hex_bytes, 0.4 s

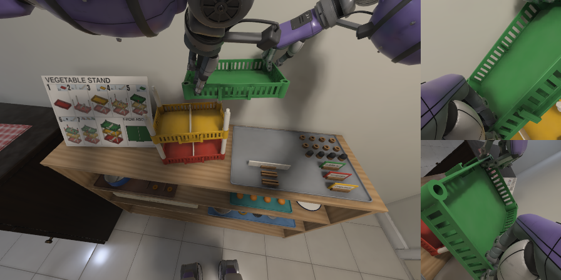R 192 186 456, -2 91 41, -100 -3 2, 0, tips 15 41 124, 23 54 125, 7 54 126, -10 43 56. L -29 186 331, -29 96 4, -2 4 -100, 0, tips 15 -39 124, 23 -52 125, 6 -52 126, -11 -43 55. Base. Head -4 50. Camera 528, 0 76 64, 100 0 0

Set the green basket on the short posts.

80CBE188B7987C975CFFF7FC7EF81880A80E80E8017F47F48008008004B686996180E7DC741FFF800800800800800800800800800800800800800800800800800
